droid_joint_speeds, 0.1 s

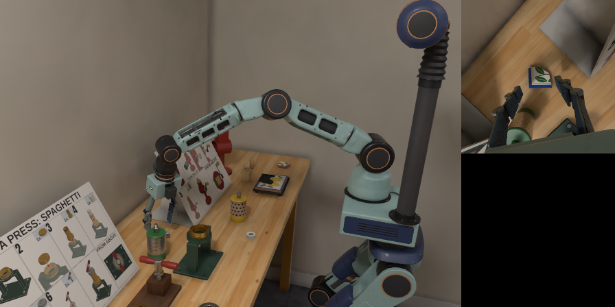R joints -16 61 21 58 -35 60 73, 673 251 67, 20 -12 -97, -51 -86 1, 77. Torso joints 321. Base. Camera 70 1398 782, 28 -90 -34, -95 -31 3

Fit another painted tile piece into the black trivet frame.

[0.00, -0.01, 0.00, 0.01, 0.00, -0.01, 0.00, 0.45, 0.000, 0.000, 0.000, 0.00]
